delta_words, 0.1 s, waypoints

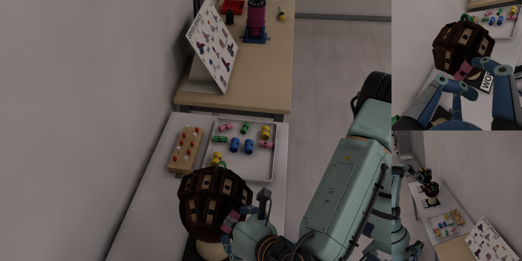R 36 646 443, -41 50 77, 69 71 -9, 58, tips 0 29 102, 35 21 147, -36 21 147. Base. Camera 867, -4 65 75, 100 5 0

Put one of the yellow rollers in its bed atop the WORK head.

R right 6 up 10 near 12 tipaway 0 close 1t500500501i500500500m500500500 B501500500
